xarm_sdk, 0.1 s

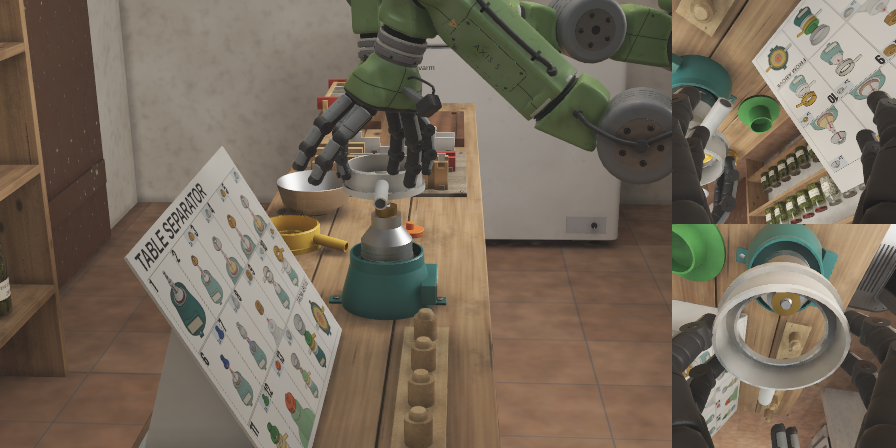R 516 -47 208, -4 16 -99, -97 -24 0, 95, tips 18 -58 148, 18 53 147, -18 54 147, -18 -58 147. L 541 119 249, 34 -6 -94, 73 65 22, 126, tips 18 74 147, 18 -74 146, -18 -74 146, -18 74 146. Base. Camera 444 1362 594, 10 -94 -32, -100 -9 -3
right.set_servo_cartesian([515.6, -46.7, 207.8, -179.9, 9.6, -76.2])
right.set_gripper_position(640)
right.move_thumb(18.3, -58.1, 147.7)
right.move_index(18.4, 52.9, 147.0)
right.move_middle(-18.4, 53.8, 146.9)
right.move_ring(-18.4, -57.7, 146.6)
left.set_servo_cartesian([541.2, 118.7, 248.8, 166.8, 15.1, 128.2])
left.set_gripper_position(850)
left.move_thumb(18.1, 74.0, 146.8)
left.move_index(18.4, -74.1, 146.3)
left.move_middle(-18.4, -73.9, 146.3)
left.move_ring(-18.4, 74.0, 146.3)
base.move(0.0, 0.0, 0.0)

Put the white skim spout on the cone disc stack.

right.set_servo_cartesian([514.1, -57.1, 179.2, -180.0, 9.6, -76.7])
right.set_gripper_position(540)
right.move_thumb(18.4, -47.3, 148.8)
right.move_index(19.4, 32.0, 146.9)
right.move_middle(-17.4, 31.9, 146.9)
right.move_ring(-17.4, -30.6, 147.3)
left.set_servo_cartesian([541.3, 118.3, 248.9, 166.9, 15.1, 128.2])
left.move_thumb(18.2, 73.5, 146.9)
left.move_index(18.4, -73.6, 146.2)
left.move_middle(-18.4, -73.5, 146.2)
left.move_ring(-18.4, 73.6, 146.3)
base.move(0.1, -0.1, 0.0)
